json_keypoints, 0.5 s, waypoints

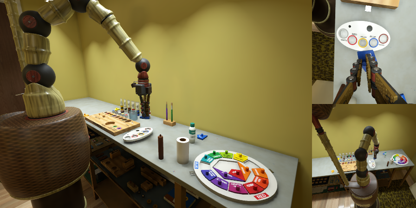R 498 -146 168, -1 2 -100, 94 35 0, 9. Base. Camera 67 -910 446, 54 80 -25, 82 -57 -3
{"arm": {"points": [498.9, -147.6, 288.4, 484.6, -150.8, 168.4, 511.8, -140.7, 168.4]}, "base": [0.0, 0.0, 0.000]}

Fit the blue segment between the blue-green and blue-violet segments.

{"arm": {"points": [520.6, -297.6, 287.4, 509.9, -294.7, 167.5, 529.5, -299.5, 167.4]}, "base": [0.0, -0.2, 0.000]}
